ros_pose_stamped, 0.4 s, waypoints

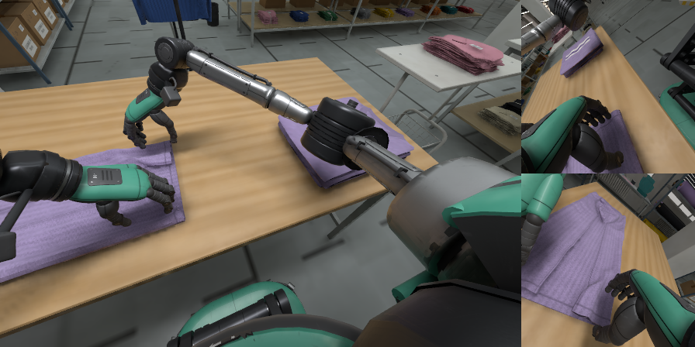R 575 63 57, -2 -1 -100, 13 99 -1, 60, tips 15 9 125, 21 84 125, 4 84 125, -13 84 122, -28 87 110. L 376 100 54, -2 3 -100, -12 99 3, 59, tips 15 -10 124, 21 -84 125, 4 -84 125, -12 -84 122, -28 -86 109. Base. Head -22 44. Camera 157 -31 425, 52 -27 -81, -37 -93 7
right_pose: {position: {x: 0.5750, y: 0.0630, z: 0.0572}, orientation: {x: -0.063, y: -0.998, z: 0.005, w: 0.008}}
right_gripper: {position: 0.0596}
right_thumb: {thumb_x: 0.0151, thumb_y: 0.0094, thumb_z: 0.1245}
right_index: {index_x: 0.0211, index_y: 0.0839, index_z: 0.1254}
right_middle: {middle_x: 0.0038, middle_y: 0.0840, middle_z: 0.1252}
right_ring: {ring_x: -0.0125, ring_y: 0.0844, ring_z: 0.1219}
right_little: {little_x: -0.0278, little_y: 0.0871, little_z: 0.1096}
left_pose: {position: {x: 0.3758, y: 0.0996, z: 0.0539}, orientation: {x: 0.059, y: -0.998, z: -0.015, w: 0.008}}
left_gripper: {position: 0.0592}
left_thumb: {thumb_x: 0.0148, thumb_y: -0.0096, thumb_z: 0.1243}
left_index: {index_x: 0.0213, index_y: -0.0837, index_z: 0.1254}
left_middle: {middle_x: 0.0037, middle_y: -0.0839, middle_z: 0.1253}
left_ring: {ring_x: -0.0125, ring_y: -0.0844, ring_z: 0.1217}
left_little: {little_x: -0.0279, little_y: -0.0865, little_z: 0.1091}
base: {forward: 0.0000, left: 0.0000, turn_left: 0.000}
head: {pan: -0.383, tilt: 0.769}

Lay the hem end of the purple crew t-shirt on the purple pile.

right_pose: {position: {x: 0.5867, y: 0.0732, z: 0.0534}, orientation: {x: -0.005, y: -1.000, z: 0.000, w: 0.002}}
right_thumb: {thumb_x: 0.0154, thumb_y: 0.0094, thumb_z: 0.1245}
right_index: {index_x: 0.0211, index_y: 0.0841, index_z: 0.1255}
right_middle: {middle_x: 0.0039, middle_y: 0.0842, middle_z: 0.1253}
right_ring: {ring_x: -0.0125, ring_y: 0.0846, ring_z: 0.1219}
right_little: {little_x: -0.0277, little_y: 0.0871, little_z: 0.1096}
left_pose: {position: {x: 0.3829, y: 0.0749, z: 0.0499}, orientation: {x: 0.001, y: -1.000, z: -0.004, w: 0.001}}
left_gripper: {position: 0.0596}
left_thumb: {thumb_x: 0.0149, thumb_y: -0.0093, thumb_z: 0.1243}
left_index: {index_x: 0.0213, index_y: -0.0839, index_z: 0.1254}
left_middle: {middle_x: 0.0038, middle_y: -0.0841, middle_z: 0.1254}
left_ring: {ring_x: -0.0125, ring_y: -0.0846, ring_z: 0.1217}
left_little: {little_x: -0.0278, little_y: -0.0865, little_z: 0.1091}
base: {forward: 0.0000, left: -0.0001, turn_left: 0.000}
head: {pan: -0.382, tilt: 0.769}
